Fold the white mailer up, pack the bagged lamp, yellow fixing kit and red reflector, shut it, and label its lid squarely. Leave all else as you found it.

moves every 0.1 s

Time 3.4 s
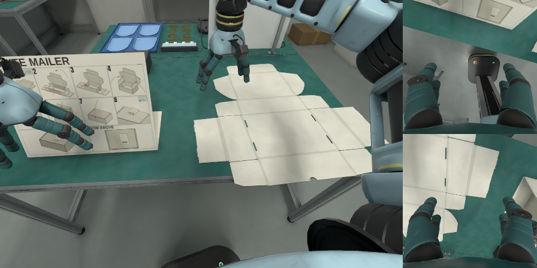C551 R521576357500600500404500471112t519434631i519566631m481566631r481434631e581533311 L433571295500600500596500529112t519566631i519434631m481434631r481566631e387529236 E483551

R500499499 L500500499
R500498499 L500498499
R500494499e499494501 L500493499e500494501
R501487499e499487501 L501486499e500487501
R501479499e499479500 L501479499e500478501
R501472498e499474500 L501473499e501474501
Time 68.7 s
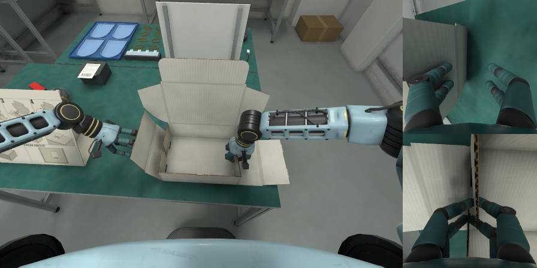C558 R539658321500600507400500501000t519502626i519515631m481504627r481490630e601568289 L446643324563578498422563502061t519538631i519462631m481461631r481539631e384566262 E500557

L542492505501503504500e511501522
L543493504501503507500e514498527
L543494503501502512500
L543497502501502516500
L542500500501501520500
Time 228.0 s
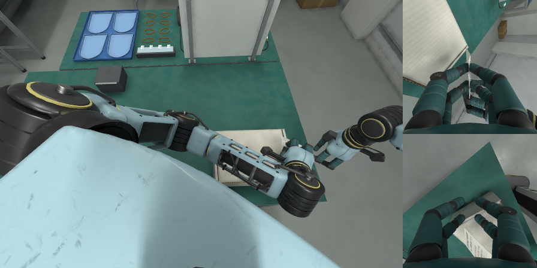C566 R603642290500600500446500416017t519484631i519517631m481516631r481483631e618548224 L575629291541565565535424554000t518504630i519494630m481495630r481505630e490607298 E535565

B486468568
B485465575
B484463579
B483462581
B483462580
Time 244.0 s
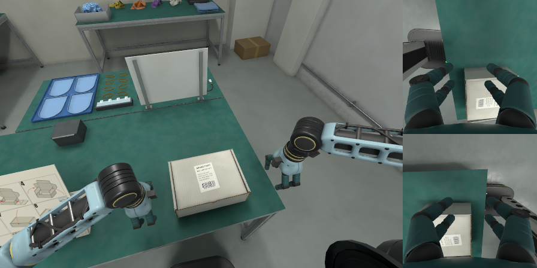C551 R570642315500600500522500403058t519463631i519537631m481537631r481462631e625558270 L463642290498599512478487597057t518537631i519463631m481463631r481537631e402607242 E490550

done
